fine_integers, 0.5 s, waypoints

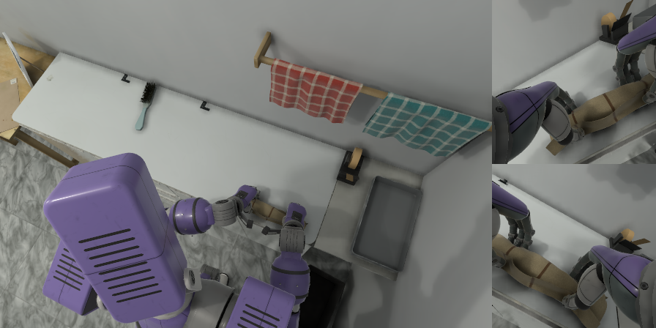R 380 -153 818, -2 14 -99, 100 -1 -2, 35, tips 15 16 125, 21 67 125, 4 66 125, -12 64 121. L 378 -16 818, -3 -14 -99, -100 1 3, 35, tips 16 -23 123, 21 -75 125, 4 -71 125, -13 -70 122. Base. Camera 144 -190 1965, 30 21 -93, 39 -92 -8
37953,-15323,81817,-21497,-21256,-1324,3493,1484,1650,12474,2139,6657,12496,425,6628,12509,-1224,6375,12137,37771,-1552,81843,21272,-21407,1121,3476,1551,-2320,12350,2101,-7527,12531,395,-7063,12503,-1259,-7039,12182,0,0,0

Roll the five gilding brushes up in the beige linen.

37916,-15362,81533,-21517,-21251,-1312,1908,1628,3184,12248,2063,5902,12362,425,6169,12394,-1284,6323,12143,37506,-1641,83113,21034,-21184,447,5329,1500,-1267,12433,2099,-8098,12542,397,-7983,12527,-1259,-8006,12180,-4,-1,-2
